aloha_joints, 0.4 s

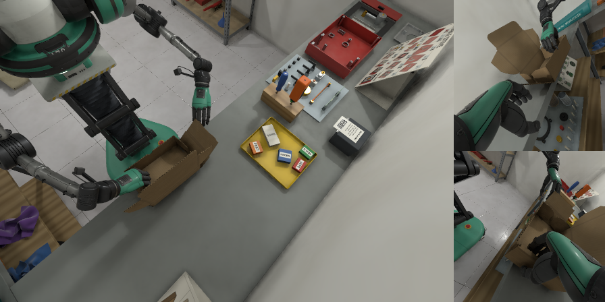R joints 31 20 -27 83 65 -87 -69, 466 -87 853, 0 1 -100, -7 100 1, 25, tips 16 27 124, 21 67 126, 4 67 125, -13 65 122, -28 67 109. L joints -17 33 13 112 81 -55 -56, 407 266 869, 25 -26 -93, -67 65 -36, 50, tips 15 -15 125, 21 -79 126, 4 -80 126, -12 -80 122, -28 -82 109. Torso joints 323. Base. Camera 813 1 1673, -24 30 -92, 68 73 6
[-0.297, 0.582, 0.223, 1.946, 1.408, -0.960, -0.969, 0.52, 0.015, -0.015, 0.125, 0.021, -0.079, 0.126, 0.004, -0.080, 0.126, -0.012, -0.080, 0.122, -0.028, -0.082, 0.109, 0.549, 0.345, -0.477, 1.445, 1.128, -1.519, -1.198, 0.26, 0.016, 0.027, 0.124, 0.021, 0.067, 0.126, 0.004, 0.067, 0.125, -0.013, 0.065, 0.122, -0.028, 0.067, 0.109, 0.323, 0.000, 0.000, 0.000]

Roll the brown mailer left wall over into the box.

[-0.234, 0.644, 0.198, 1.993, 1.434, -1.043, -0.917, 0.91, 0.015, 0.004, 0.124, 0.021, -0.098, 0.126, 0.004, -0.098, 0.125, -0.012, -0.099, 0.122, -0.028, -0.099, 0.106, 0.549, 0.345, -0.477, 1.437, 1.129, -1.516, -1.206, 0.03, 0.016, 0.035, 0.122, 0.021, 0.060, 0.124, 0.004, 0.064, 0.124, -0.013, 0.061, 0.122, -0.028, 0.063, 0.109, 0.323, 0.000, 0.000, 0.000]
